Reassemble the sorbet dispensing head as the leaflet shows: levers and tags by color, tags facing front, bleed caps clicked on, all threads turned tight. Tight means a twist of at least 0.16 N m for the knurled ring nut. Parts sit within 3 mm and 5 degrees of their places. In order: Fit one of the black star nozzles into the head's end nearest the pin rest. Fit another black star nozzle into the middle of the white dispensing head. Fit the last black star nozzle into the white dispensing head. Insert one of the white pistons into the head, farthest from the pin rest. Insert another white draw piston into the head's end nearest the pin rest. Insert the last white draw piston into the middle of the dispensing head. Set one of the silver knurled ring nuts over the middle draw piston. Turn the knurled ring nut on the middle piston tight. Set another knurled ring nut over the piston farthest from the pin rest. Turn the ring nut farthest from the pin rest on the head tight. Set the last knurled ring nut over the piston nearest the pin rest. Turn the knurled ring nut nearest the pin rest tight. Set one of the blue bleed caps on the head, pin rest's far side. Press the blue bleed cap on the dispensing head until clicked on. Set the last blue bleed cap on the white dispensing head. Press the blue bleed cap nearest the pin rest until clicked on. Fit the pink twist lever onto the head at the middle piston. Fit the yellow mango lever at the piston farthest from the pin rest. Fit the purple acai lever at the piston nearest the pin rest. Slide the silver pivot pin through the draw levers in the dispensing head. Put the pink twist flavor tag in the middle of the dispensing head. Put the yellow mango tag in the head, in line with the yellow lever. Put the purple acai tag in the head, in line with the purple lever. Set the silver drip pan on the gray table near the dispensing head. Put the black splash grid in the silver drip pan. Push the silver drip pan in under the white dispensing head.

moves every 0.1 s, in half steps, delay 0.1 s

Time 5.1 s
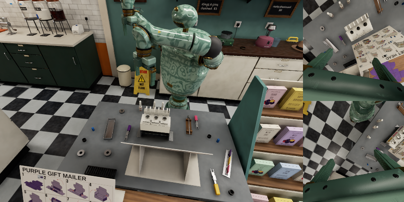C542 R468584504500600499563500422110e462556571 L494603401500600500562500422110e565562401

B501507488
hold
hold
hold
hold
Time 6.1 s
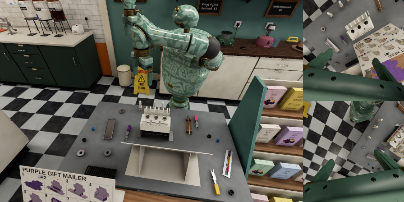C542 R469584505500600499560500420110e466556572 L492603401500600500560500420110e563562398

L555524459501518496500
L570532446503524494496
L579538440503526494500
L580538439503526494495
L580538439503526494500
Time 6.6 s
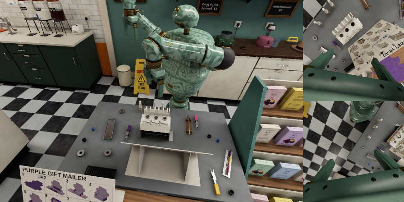C542 R469584505500600499560499420110e466556572 L508611388503600501543500410102e576568388

L580538439503526491492
L582538437503526491500
L582538437501528493491
L582538437500528494500
L582536437499526493491
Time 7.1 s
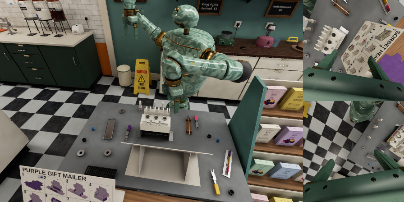C542 R469584505500600499560499420110e466556572 L530622371510600502519500402085e594579380

L580538439500526492500
L580538439501526493492
L579538437500526494500
L580538436499526493493
L580538436499528493500
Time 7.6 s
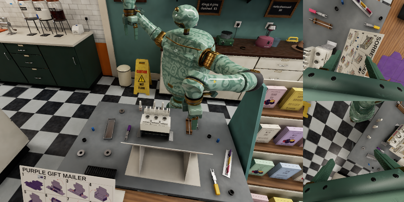C542 R469584505500600499560499420110e466556572 L552632354516599499495500400061e609589379

L580538436499528493493
L580538436496526493500
L579538437496526493496
L577542439497526494500
L573548440497526494500
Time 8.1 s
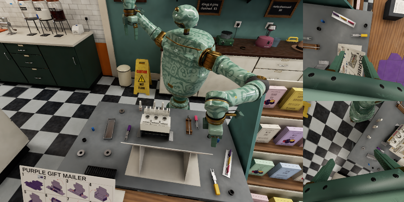C542 R469584505500600499560500420110e466556572 L574643337521598493470500405050e621598380

L568560443497524494500
L562568449496522496500
L556576452496520496500
L551582457497518497500
L542588463497516497500
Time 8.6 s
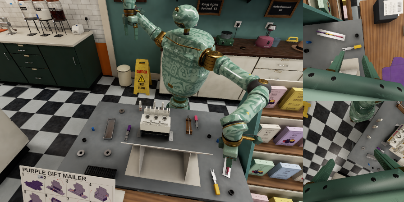C542 R469584505500600499560500420110e466556572 L591661323524596487451501413050e627603382

L535594470496512499500
L528600474497510500500
L525602477497510500500
L522602477497510500500
L522596480497510500500
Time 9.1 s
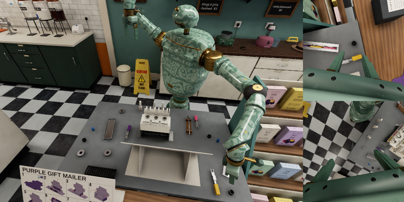C542 R469584505500600499560500420110e466556572 L601687315525595483442501419050e625609382

L515574484497508500500
L510552490
L503526494
hold
L497500500
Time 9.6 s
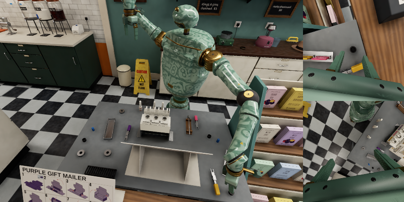C542 R469584505500600499560500420110e466556572 L605701312524595481438500421050e619616381

L499500501
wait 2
L508534497500502500500e480512497
L516566496
L517570491
L514554491
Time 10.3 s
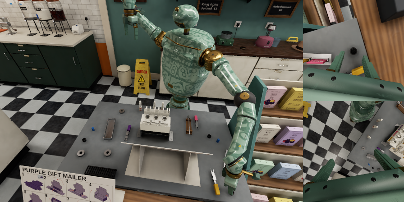C542 R469584505500600499560500420110e466556572 L606708312524595481438500422050e615620380

L508530494
hold
hold
hold
hold
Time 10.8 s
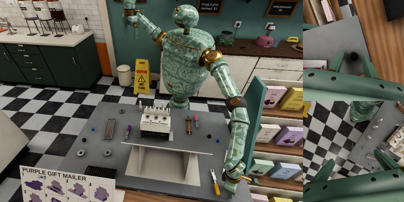C542 R469584505500600499560500420110e466556572 L608716310524595481438500422050e610626381

hold
L500498500500500500471
hold
hold
hold
L500496503
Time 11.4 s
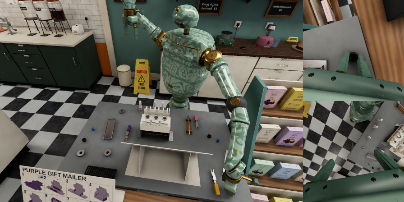C542 R469584505500600499560500420110e466556572 L608716310524595481438500422024e610626381

L500488503500500500496
L496474504
L490460507
L489448511
L486440517
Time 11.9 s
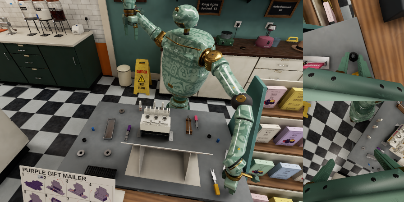C542 R469584505500600499560500420110e466556572 L606710311524595481438500422024e614622381

L483432526500502500500
L482424538500504500500
L483418548500506500500
L483414554503508500500
L483412557503510500500
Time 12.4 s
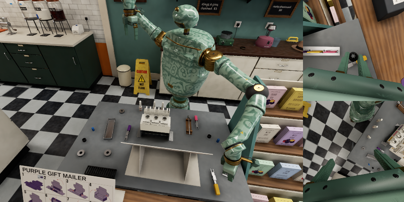C542 R469584505500600499560500420110e466556572 L602690320523595479435499424024e629610383

L481414560501510499500
L478426565501510499500
L471446575503512500500
L462470584503514500500
L454488589503516500500
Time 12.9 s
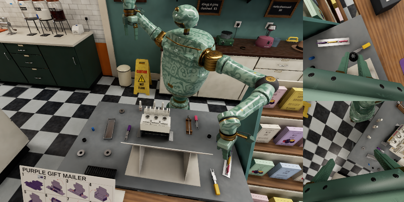C542 R469584505500600499560500420110e466556572 L595671338521595477427499431024e641604390

L447498594501516499500
L444500594501518499500
L441500591503518500500
L438500591503518500500
L436500588503518500500
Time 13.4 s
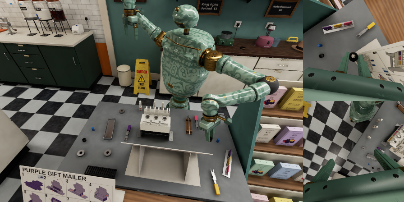C542 R469584505500600499560500420110e466556572 L580670362518595474417500444024e641604390

L430500582503516500500
L426500578503516500500e426508464
L423500575500518500500e418504464
L421496571500518500500e408508468
L420500570503518500500
